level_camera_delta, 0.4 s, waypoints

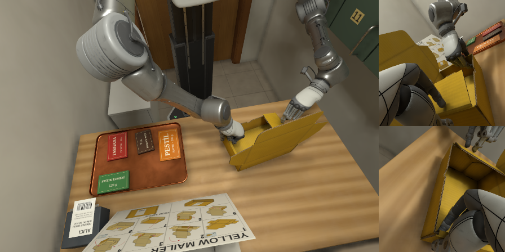R 105 707 366, -25 97 -2, 97 25 5, 0, tips 17 39 134, 18 59 131, 7 49 65, -11 47 59. L 346 654 423, -29 92 -25, 70 39 60, 11, tips 15 -31 134, 16 -69 135, 7 -47 80, -11 -43 71. Base. Camera 751, -6 85 52, 100 7 0

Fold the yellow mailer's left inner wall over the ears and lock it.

R496510501502501500500t503523491i501495498m500499504r500499500 L497501498505506495501t500500500i499497501m500500500r500500500 B500500500
